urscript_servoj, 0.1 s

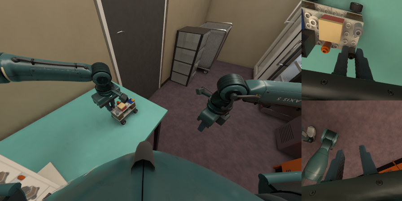R joints 96 67 -102 135 -93 84 33, 320 -242 113, 0 -1 -100, 56 -83 1, 30. L joints 107 38 -117 109 88 -76 120, 453 181 107, 11 14 -98, -77 64 0, 15. Torso joints 289. Base. Head -3 46. Camera 110 -4 498, 70 -4 -72, -5 -100 0
servoj([1.6688, 1.1778, -1.7719, 2.3531, -1.6235, 1.4746, 0.5831]) # right
rq_move(186) # right
servoj([1.8626, 0.6573, -2.0374, 1.8964, 1.5412, -1.3183, 2.0898]) # left
rq_move(221) # left
set_torso([0.289])
set_base([0.000, 0.000, 0.0000])
set_head([-0.0531, 0.7978])

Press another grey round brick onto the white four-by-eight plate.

servoj([1.8594, 0.6571, -2.0385, 1.8945, 1.5409, -1.3161, 2.0883]) # left
rq_move(254) # left
